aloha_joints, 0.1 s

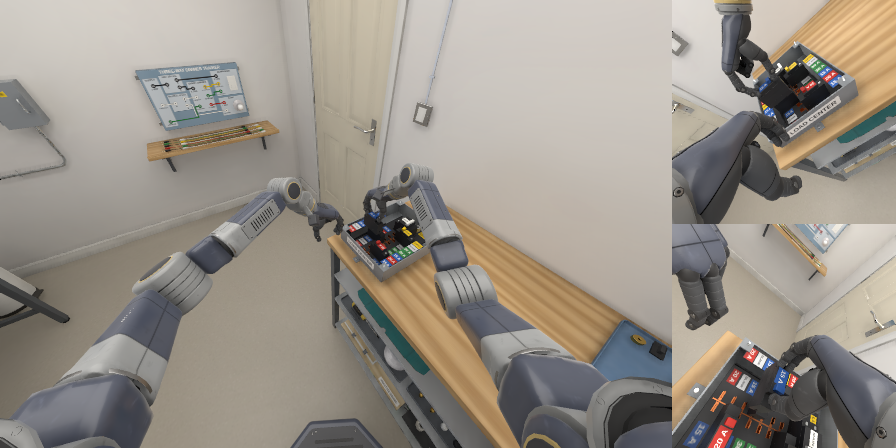R joints 11 63 -22 42 36 -70 -28, 716 -172 152, 0 0 -100, 87 50 0, 38, tips 15 21 125, 24 74 126, 7 74 125, -10 43 56, -22 42 51. L joints 10 70 -64 48 77 -62 -33, 640 -5 138, 0 0 -100, -48 88 0, 53, tips 15 -13 124, 24 -80 125, 7 -81 126, -10 -41 66, -21 -39 59. Torso joints 656. Base. Head -3 43. Camera 119 -5 673, 73 -4 -68, -5 -100 0
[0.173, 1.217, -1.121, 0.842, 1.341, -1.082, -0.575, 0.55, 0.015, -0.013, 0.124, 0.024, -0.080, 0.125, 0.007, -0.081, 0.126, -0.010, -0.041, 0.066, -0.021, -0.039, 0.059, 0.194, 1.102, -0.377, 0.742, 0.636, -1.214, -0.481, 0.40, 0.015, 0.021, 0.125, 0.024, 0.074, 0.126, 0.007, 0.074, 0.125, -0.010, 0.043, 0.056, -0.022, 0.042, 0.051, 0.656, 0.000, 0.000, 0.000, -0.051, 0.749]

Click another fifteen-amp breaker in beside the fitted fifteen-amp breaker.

[0.173, 1.217, -1.121, 0.842, 1.341, -1.082, -0.575, 0.55, 0.015, -0.012, 0.124, 0.024, -0.080, 0.125, 0.007, -0.081, 0.126, -0.010, -0.041, 0.065, -0.021, -0.039, 0.059, 0.189, 1.057, -0.374, 0.713, 0.639, -1.145, -0.524, 0.24, 0.017, 0.048, 0.117, 0.023, 0.061, 0.123, 0.006, 0.061, 0.121, -0.010, 0.043, 0.055, -0.022, 0.042, 0.051, 0.656, 0.000, 0.000, 0.000, -0.051, 0.749]
